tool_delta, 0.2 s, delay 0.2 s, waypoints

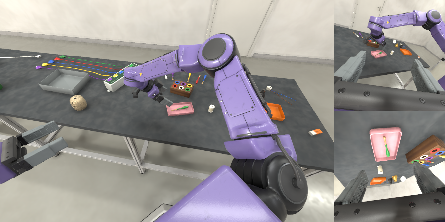R -2 501 519, 63 74 23, -31 -3 95, 94. L -294 326 192, 71 10 70, 70 -28 -66, 94. Camera 1433, 0 77 64, 100 0 0

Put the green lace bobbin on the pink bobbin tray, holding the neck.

done
